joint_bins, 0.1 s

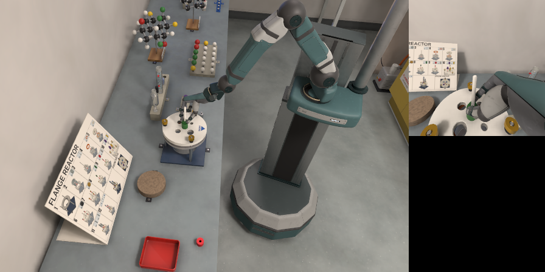R joints 62 33 120 -24 49, 367 -501 196, 58 -12 -80, -16 -99 3, 7, tips 15 30 125, 16 58 125, 7 46 63. Torso joints 700. Base. Camera 1262 -128 1173, -64 -20 -74, -35 93 5

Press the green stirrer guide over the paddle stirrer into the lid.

128 122 129 133 128 30 128 126 128 127 130 128 128 128 128 128 128 128 128
